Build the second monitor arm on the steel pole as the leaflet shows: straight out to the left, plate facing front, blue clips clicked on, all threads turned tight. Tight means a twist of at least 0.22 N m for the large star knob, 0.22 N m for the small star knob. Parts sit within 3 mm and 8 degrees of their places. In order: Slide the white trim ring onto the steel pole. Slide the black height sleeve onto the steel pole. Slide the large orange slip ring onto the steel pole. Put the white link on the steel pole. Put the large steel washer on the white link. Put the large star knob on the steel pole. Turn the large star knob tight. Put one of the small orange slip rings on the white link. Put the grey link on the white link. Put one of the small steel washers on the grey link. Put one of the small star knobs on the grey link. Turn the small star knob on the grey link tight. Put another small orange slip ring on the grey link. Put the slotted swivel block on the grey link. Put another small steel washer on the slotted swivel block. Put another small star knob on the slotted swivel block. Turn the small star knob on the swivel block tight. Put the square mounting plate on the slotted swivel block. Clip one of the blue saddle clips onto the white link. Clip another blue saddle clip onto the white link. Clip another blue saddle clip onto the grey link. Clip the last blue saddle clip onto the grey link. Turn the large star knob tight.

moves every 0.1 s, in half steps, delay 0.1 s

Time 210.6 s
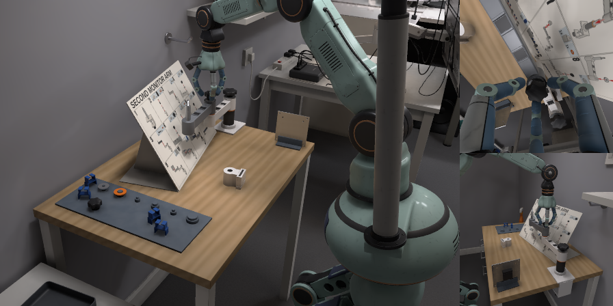C529 R489638603501600502468498595042t500471646i525514646m475515647e547550544

R500500500499394498500
R500500500498394499500
R500500500498396499500
R500500500499396498500
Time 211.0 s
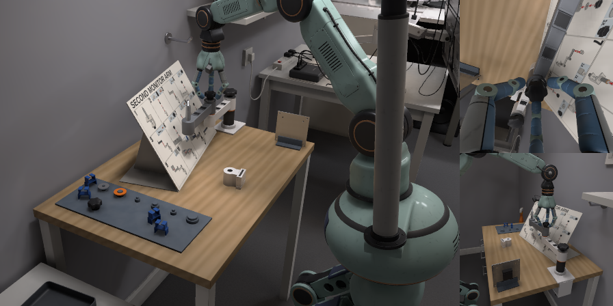C529 R489638603501600502410500543042t500471646i525514646m475515647e547550544

R500500500501394498500
R500500500501394498500
R500500500499394498500
R500500500499394498500
